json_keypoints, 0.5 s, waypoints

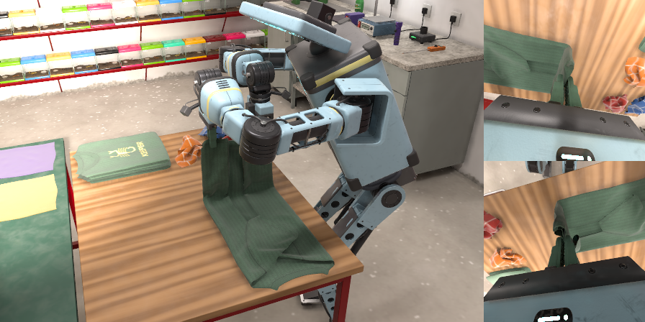R 315 98 1019, 1 0 -100, -29 96 0, 4. L 472 147 1019, 0 0 -100, 29 -96 0, 6. Base. Camera 451 1425 1693, -5 -86 -50, -100 7 -2
{"right": {"points": [314.1, 97.9, 1138.5, 318.3, 86.4, 1018.6, 311.3, 109.2, 1018.5]}, "left": {"points": [471.7, 147.0, 1139.2, 475.5, 134.7, 1019.3, 468.2, 159.1, 1019.2]}, "base": [0.0, 0.0, 0.000]}

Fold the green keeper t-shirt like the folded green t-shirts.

{"right": {"points": [300.7, 140.6, 1168.9, 304.4, 131.0, 1049.0, 298.5, 150.1, 1048.9]}, "left": {"points": [459.9, 189.8, 1168.7, 463.5, 177.0, 1048.7, 455.7, 202.9, 1048.8]}, "base": [-0.5, -0.1, 0.000]}
